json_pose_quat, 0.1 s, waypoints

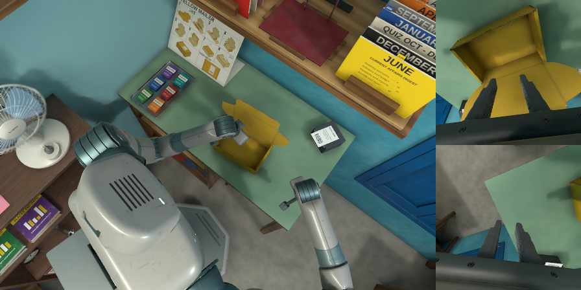R 542 -188 199, 20 -6 -98, 29 96 0, 30. L 540 179 198, 42 2 -91, -5 100 0, 50. Base. Camera 153 -135 1369, 22 27 -94, 79 -62 0
{"right": {"position": [0.542, -0.188, 0.199], "rotation": [0.102, 0.147, 0.984, -0.016], "gripper": 0.030}, "left": {"position": [0.540, 0.179, 0.198], "rotation": [0.214, -0.024, 0.976, 0.006], "gripper": 0.050}, "base": [0.000, 0.000, 0.000]}

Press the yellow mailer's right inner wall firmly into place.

{"right": {"rotation": [0.099, 0.148, 0.984, -0.015]}, "left": {"position": [0.540, 0.178, 0.198], "rotation": [0.209, -0.018, 0.978, 0.007]}, "base": [0.003, 0.016, -0.097]}
